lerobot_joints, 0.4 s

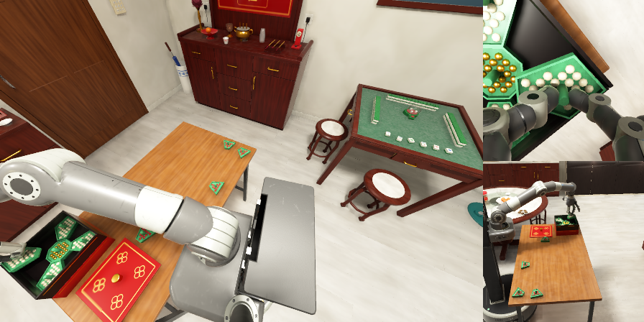R joints 3 59 41 59 -58 80 -23, 765 218 155, 8 6 -100, 83 55 10, 7, tips 0 -16 176, 30 95 176, 0 14 178, -30 96 176. Torso joints 752. Base. Head -76 53. Camera -42 85 812, 15 -58 -80, -97 -25 0
{"j1.pos": 2.6, "j2.pos": 58.7, "j3.pos": 40.8, "j4.pos": 59.1, "j5.pos": -58.1, "j6.pos": 79.9, "j7.pos": -23.0, "grip.pos": 5, "thumb_x.pos": 0.0, "thumb_y.pos": -16.2, "thumb_z.pos": 175.9, "index_x.pos": 30.3, "index_y.pos": 94.9, "index_z.pos": 176.4, "middle_x.pos": 0.0, "middle_y.pos": 14.1, "middle_z.pos": 178.1, "ring_x.pos": -30.3, "ring_y.pos": 95.6, "ring_z.pos": 176.2, "t1.pos": 751.8, "forward.pos": 0.0, "left.pos": 0.0, "turn_left.pos": 0.0, "pan.pos": -75.7, "tilt.pos": 53.2}

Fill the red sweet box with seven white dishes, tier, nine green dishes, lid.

{"j1.pos": 2.8, "j2.pos": 60.5, "j3.pos": 41.5, "j4.pos": 59.7, "j5.pos": -59.8, "j6.pos": 77.6, "j7.pos": -21.0, "grip.pos": 0, "thumb_x.pos": 0.0, "thumb_y.pos": -3.9, "thumb_z.pos": 171.2, "index_x.pos": 30.3, "index_y.pos": 94.5, "index_z.pos": 176.6, "middle_x.pos": 0.0, "middle_y.pos": -4.2, "middle_z.pos": 169.8, "ring_x.pos": -30.3, "ring_y.pos": 95.5, "ring_z.pos": 176.3, "t1.pos": 751.0, "forward.pos": 0.0, "left.pos": 0.0, "turn_left.pos": 0.0, "pan.pos": -75.7, "tilt.pos": 53.2}
